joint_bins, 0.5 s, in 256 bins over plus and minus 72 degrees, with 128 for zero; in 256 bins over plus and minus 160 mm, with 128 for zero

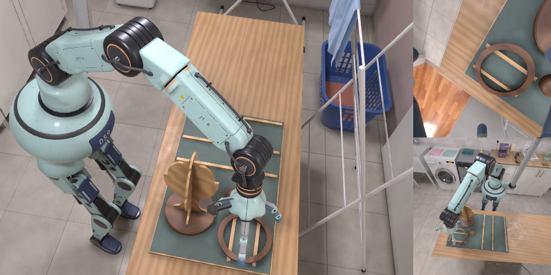R joints 15 44 67 -12 53 -111, 633 -214 1000, 13 -23 -96, -21 94 -26, 142, tips 0 -96 138, 83 48 138, -83 48 138. Torso joints 301. Base. Camera 658 -655 1977, -18 56 -81, 93 37 5

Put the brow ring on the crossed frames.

129 149 106 148 147 126 255 128 128 128 128 128 128 128 128 128 128 128 128 128
